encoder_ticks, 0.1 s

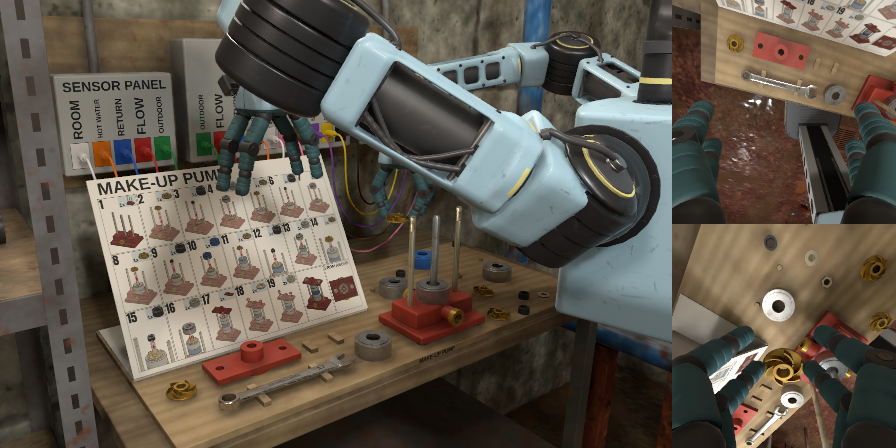R joints 118 31 -113 94 -67 81 35, 489 -118 184, 1 0 -100, -93 -36 -1, 48, tips 18 -32 131, 19 32 131, -19 25 133, -19 -26 134. L joints 136 48 -115 96 -60 98 -46, 454 233 307, 0 0 -100, 0 -100 0, 112, tips 19 66 131, 19 -66 131, -19 -66 131, -19 66 131. Torso joints 647. Base. Camera -110 757 464, 63 -73 -28, -76 -65 0
3392,2402,758,3118,1285,2966,2451,48,18,-32,131,19,32,131,-19,25,133,-19,-26,134,3595,2595,744,3145,1370,3164,1525,112,19,66,131,19,-66,131,-19,-66,131,-19,66,131,647,0,0,2048

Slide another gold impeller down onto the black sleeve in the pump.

3419,2403,841,3188,1314,3030,2209,48,18,-32,131,19,32,131,-19,11,130,-19,-11,130,3595,2595,744,3146,1369,3164,1525,112,19,66,131,19,-66,131,-19,-66,131,-19,66,131,647,0,0,2048
